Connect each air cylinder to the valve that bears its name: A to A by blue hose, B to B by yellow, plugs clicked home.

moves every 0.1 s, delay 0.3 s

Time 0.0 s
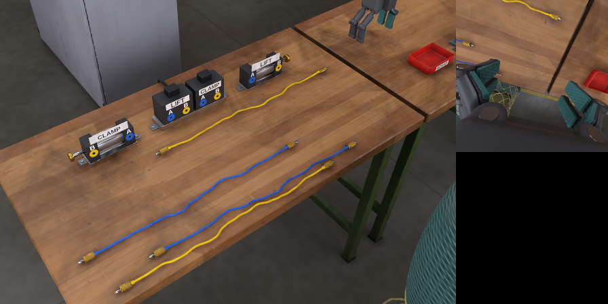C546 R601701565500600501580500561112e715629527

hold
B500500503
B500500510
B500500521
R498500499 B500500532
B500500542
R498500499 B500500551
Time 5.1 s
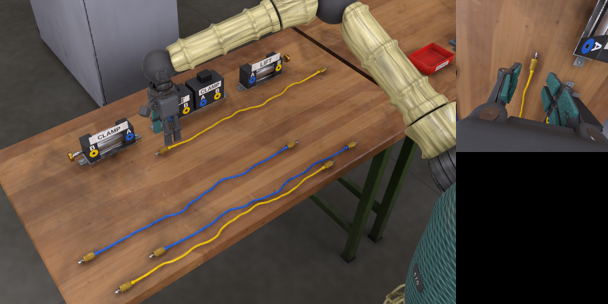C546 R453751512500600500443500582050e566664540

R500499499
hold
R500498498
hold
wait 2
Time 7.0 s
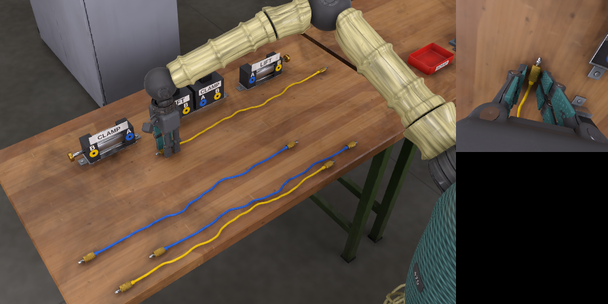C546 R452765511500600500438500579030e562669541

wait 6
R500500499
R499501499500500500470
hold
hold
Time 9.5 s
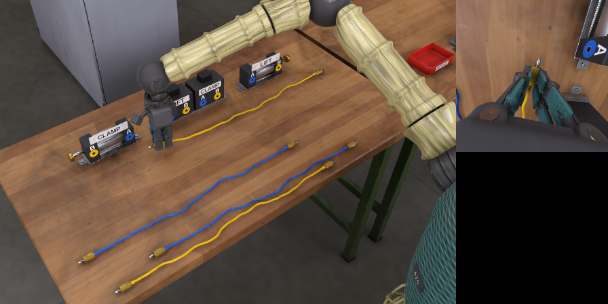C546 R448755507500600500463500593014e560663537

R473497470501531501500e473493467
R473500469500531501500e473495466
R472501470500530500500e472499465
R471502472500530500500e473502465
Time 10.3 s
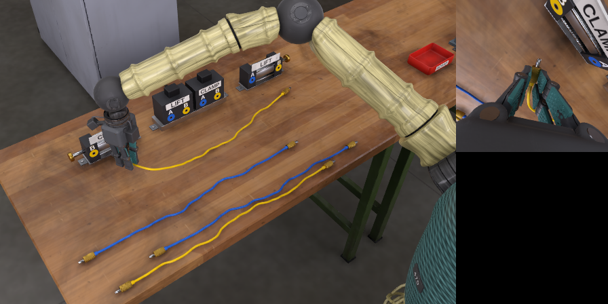C546 R425752484501600500549500587014e539659510

R481507503500515501500
R486506506500511500500
R492504506500506500500
R496503504500503500500
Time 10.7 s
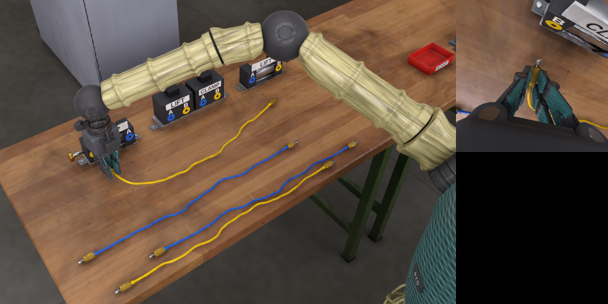C546 R414755481500600500575500566014e529663499

R498500502
hold
hold
hold
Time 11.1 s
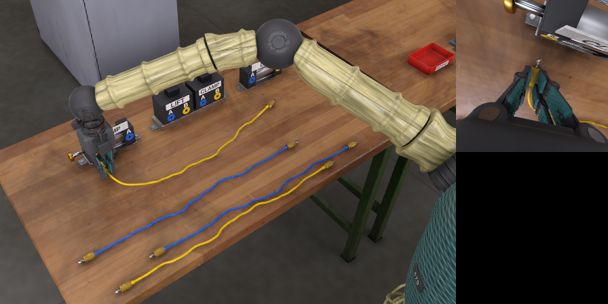C546 R411757483501600500581500559014e526667496

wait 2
R501500500
R501500501
hold
R501499500
hold
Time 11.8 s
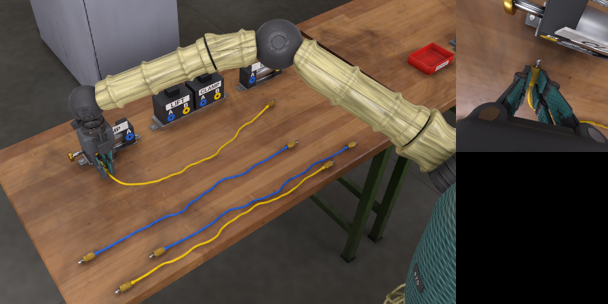C546 R411757483501600500581500559014e526667496

hold
R498499502
R496498506
R494498509
R493499510
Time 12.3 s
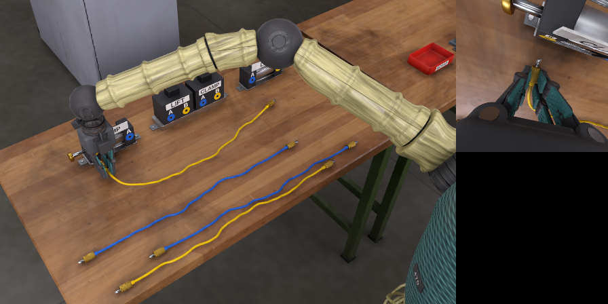C546 R411757483501600500581500559014e526667497

R494499509
R494499508
R495499506
R496499505
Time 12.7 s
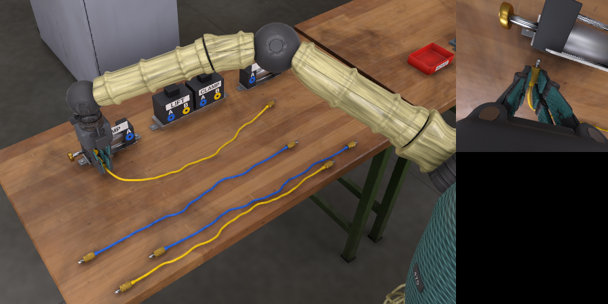C546 R409757487501600500581500559014e525669496

R497500504
R497499504
hold
hold
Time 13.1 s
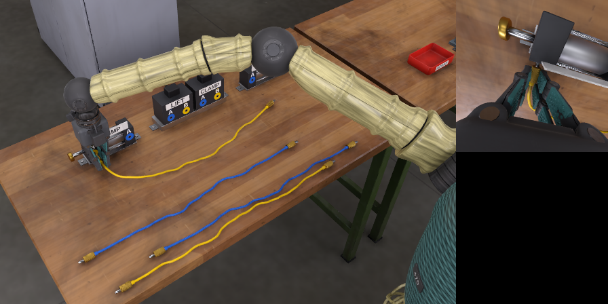C546 R407757490501600500581500559014e523672495

hold
R497499505
R494499507
R493499509
R493499509
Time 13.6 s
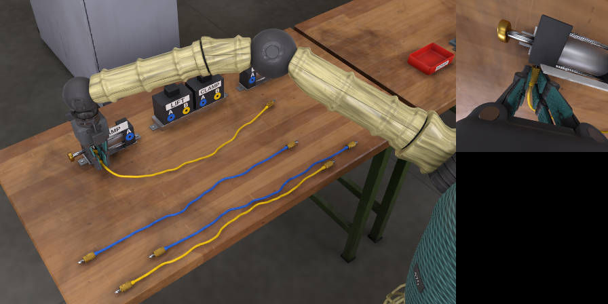C546 R406757491501600500581499559014e523673495

R493500510501500502500
R492500510
hold
hold
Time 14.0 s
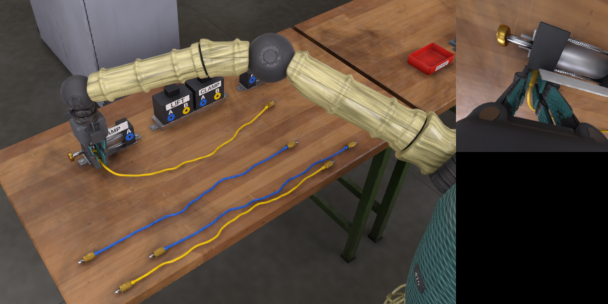C546 R405757492502600499581499559014e522675494

hold
hold
R493500509
R493500510
hold
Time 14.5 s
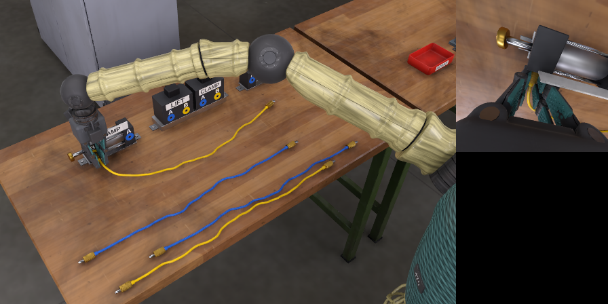C546 R405757492502600499581499559014e521676494

hold
hold
R497499505
R499499502
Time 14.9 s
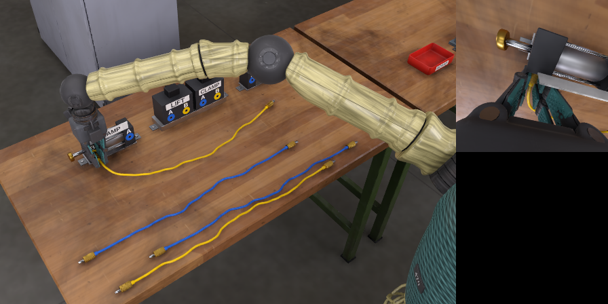C546 R405757493502600499581499559014e521676494

R501499500
R502499498e503496505
hold
hold
hold
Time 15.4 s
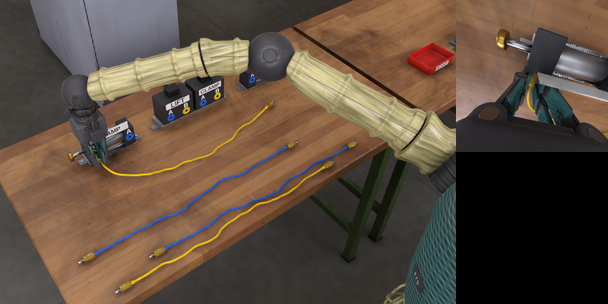C546 R405757493501600499581500559014e522674495

R501499499500500500518
R501498500
R501496499
R503494498500501500500
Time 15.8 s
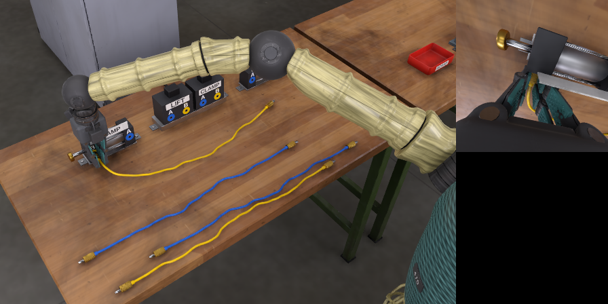C546 R405757493500600500581500559014e522674496

R508491497500502500500
R515487497500503500518
R525485498500505500500
R534485500500508500500
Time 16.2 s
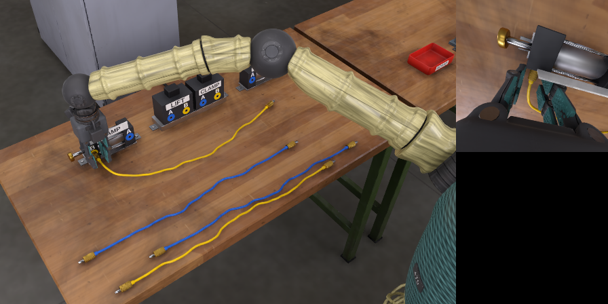C546 R406756492500600500581500558032e523673496

R543486506500512499500e534467527
R550489512500515499500e539467531
R556493520500517499500e544468533
R559496526500518499500e547471534
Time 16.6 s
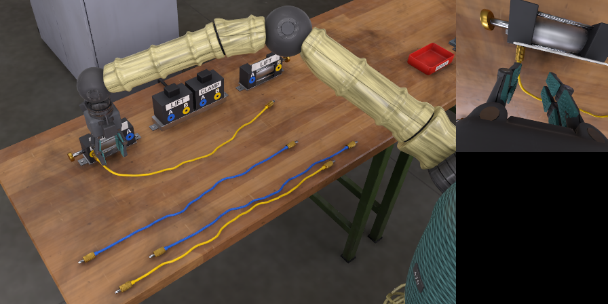C546 R417750492500600500586500551050e531662502

R560499532500519499500e549476534
R558500536500519499500e549480532
R558500538500519499500e550483530
R557499538500519499500e550485527
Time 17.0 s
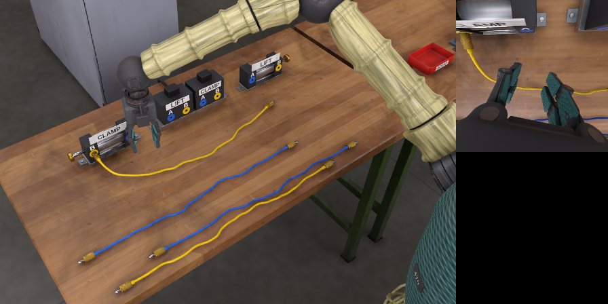C546 R441747501500600500596500527050e550648516

R557499538500519499500e551487525
R557499538500519499500e551489523
R557500539501519499500e551490520
R557500540501519498500e551491517
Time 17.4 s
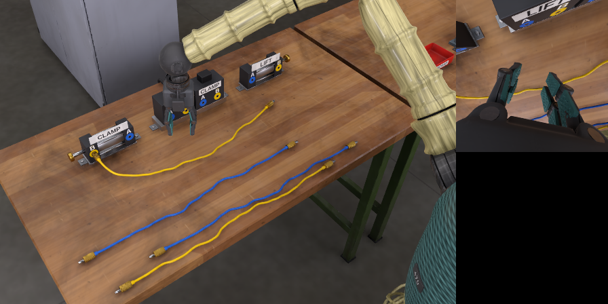C546 R466748517499600500600501499050e572640529

R557500539500519498500e551491514
R555500538500519499500e550492511
R547501531501516499500
R537502524501512499500e518477485
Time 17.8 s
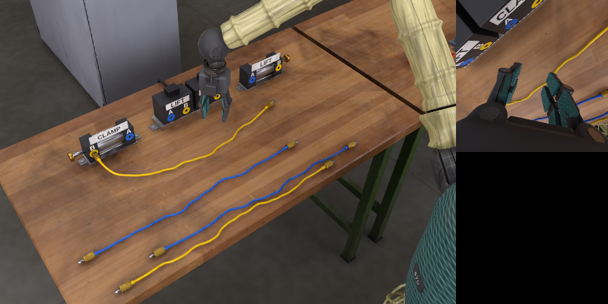C546 R491748533499600499596500472050e595636538

R530503521501511498500e500463466
R531503522501512499500e493461459
R536505523501513499500e494468463
R536506523501512499500e496478473
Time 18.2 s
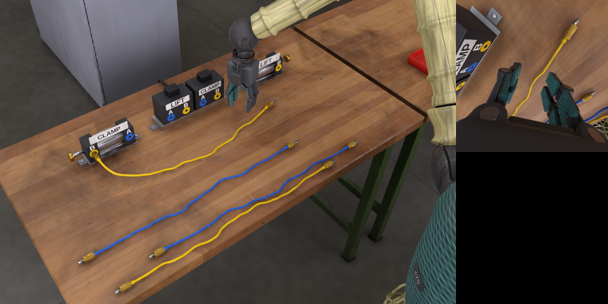C546 R509749545499600499588500452050e612630539

R529509520500510500500e498487484
R519509514500507500500e497493490
R511505507500504499500e494495492
R506502502501502499500
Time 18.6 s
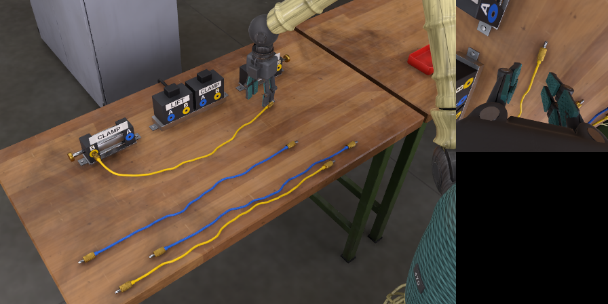C546 R524752555500600500578500437050e610617524

hold
hold
R500500500500500500500
hold
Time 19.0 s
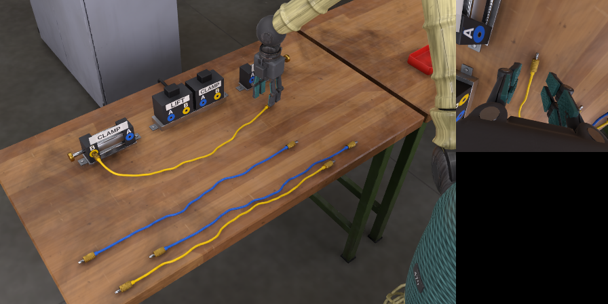C546 R528754558500600500574500433050e609615521

R500505499500499500480e495501499
R501515500500496500500e486502497
R502521500500495500500e480503496
R502522500500497500500e477503495
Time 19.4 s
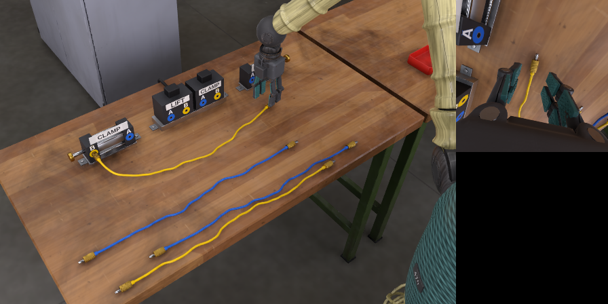C546 R528754558500600500574500433050e608615521

R501518499500498500500e481503496
R501513499
R500507500
hold
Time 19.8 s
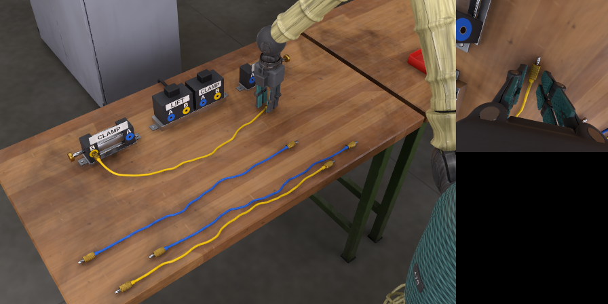C546 R529762558500600500577500437030e600616519

hold
R501503500500500500470
R501503499
hold
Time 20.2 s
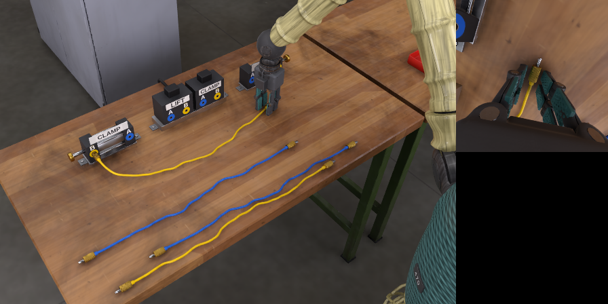C546 R529765558500600500578500437029e597617519

R501503499
hold
hold
R501500499499499500500
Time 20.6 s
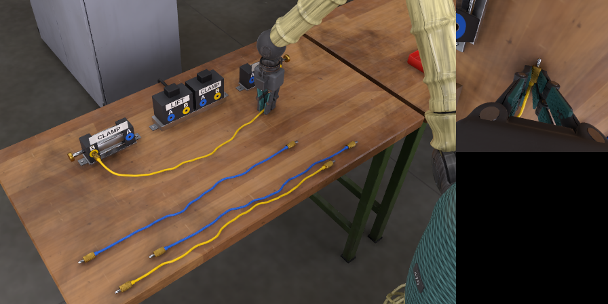C546 R529765558500600501578501438014e597617519

R501497499499497500500
R499490498499493500500e503496496
R496483496500488500500e500491489
R493478493500482500500e498489484
R489477490500477500500e496488481
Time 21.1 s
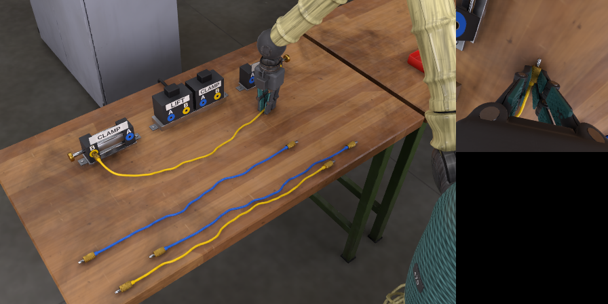C546 R529765558500600500580500440014e598617519

R484479486500473500500e497492486
R479483483500469500500
R476489480500467500500
R473495480500467500500
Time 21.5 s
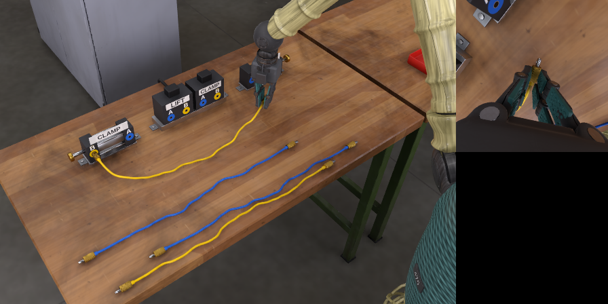C546 R525756555500600500594500466014e598612513

R471502482499468500500e496514518
R470505487499469501500e494518522
R473507494499473501500e493519521
R476508499500477501500e491519519
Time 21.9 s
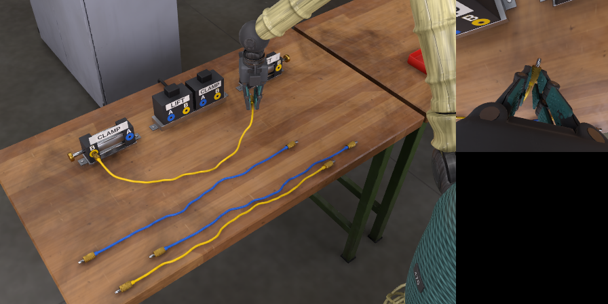C546 R516752548501600500600499508014e597613514

R481508503500482501500e492517517
R485506506500488501500e494514514
R491504506500493500500
R495502505500496500500
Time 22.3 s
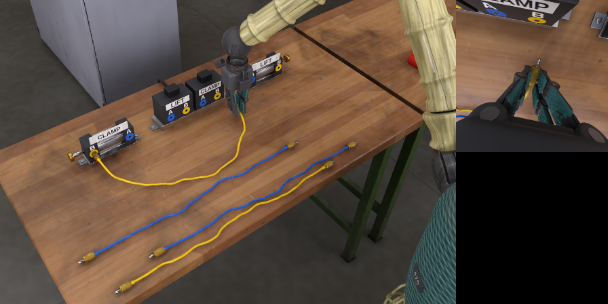C546 R503755545501600500586500550014e594621522

hold
R500500500
hold
hold
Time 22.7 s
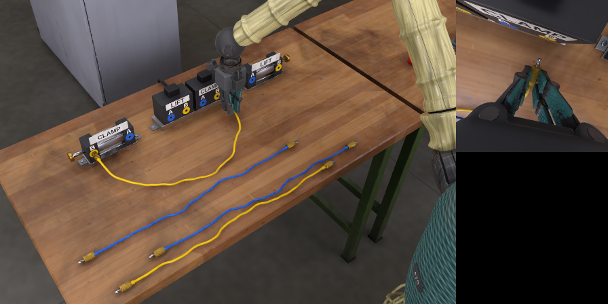C546 R499757548501600500581500559014e592625527

R498499503
R496499506
R494499508
R494499509
R494499509
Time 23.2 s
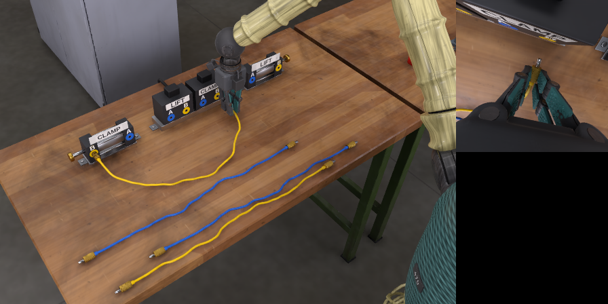C546 R499757548501600500581500559014e591626527

R494499508
R495499507
R495499506
R497499504
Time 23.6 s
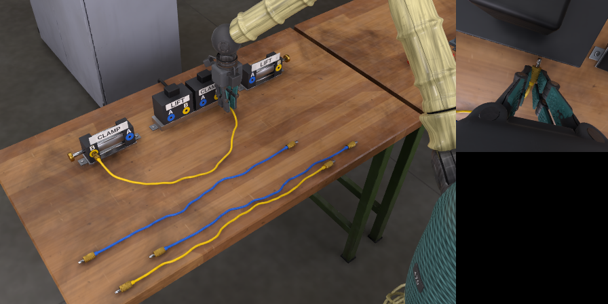C546 R497757552501600500581500558014e590628528

R498499503
R498499503501500501500
hold
hold
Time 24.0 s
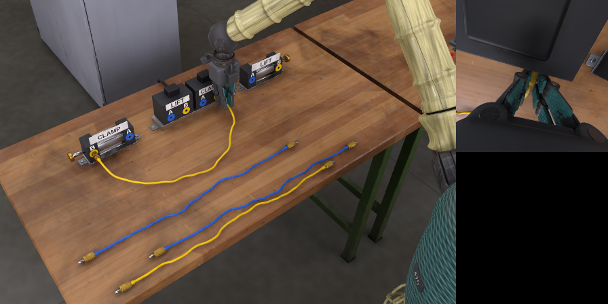C546 R495757554501600499581500559014e589629529

R496499505
R494500509
R493500510
R493500511
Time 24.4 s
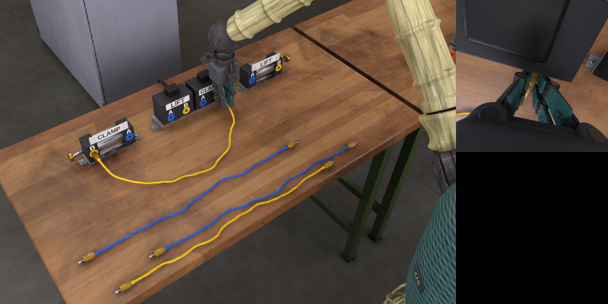C546 R495757555501600500581500559014e589630529

R492500512
R492500511
R493500509
hold
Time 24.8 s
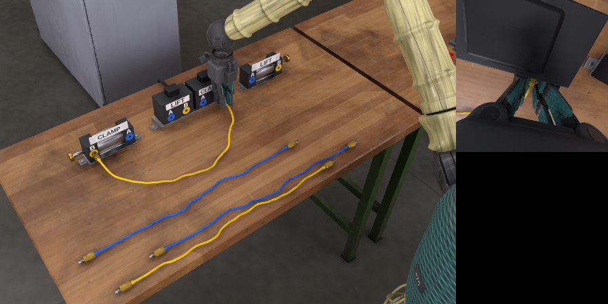C546 R494757556501600499581500559014e587631530

hold
hold
R497500505
R499500502e504498500
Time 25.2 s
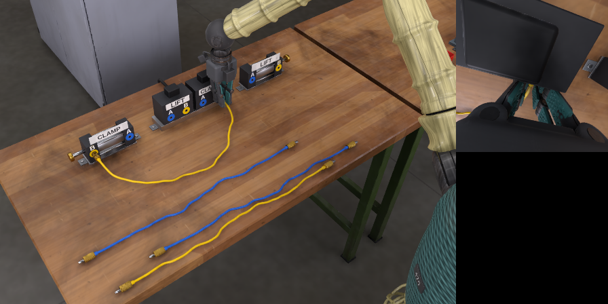C546 R493757557502600498581500559014e587632531

R500499500e504498500
R501499499e502498499
Re500498498
hold
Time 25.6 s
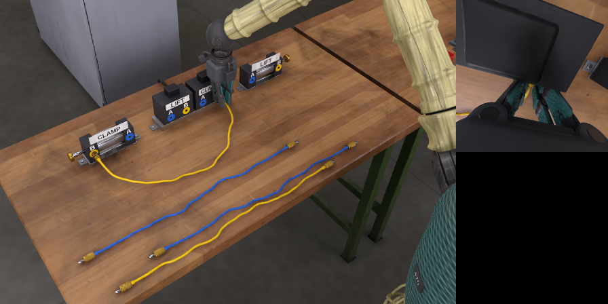C546 R493757557501600499581500559014e588631531

hold
R501499499500500500518
R500499500
R500497499
R501494498
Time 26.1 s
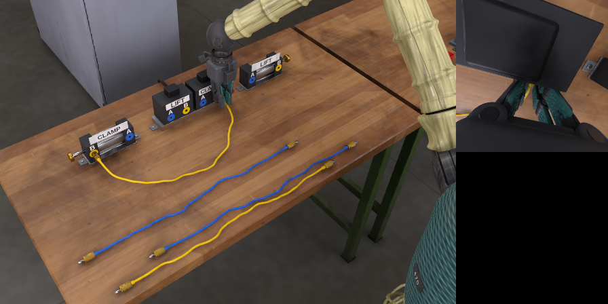C546 R493757557500600500581500559014e588631531

R505490495501502500500
R509488491501505500518
R513486486500509500500
R517485482500513500500
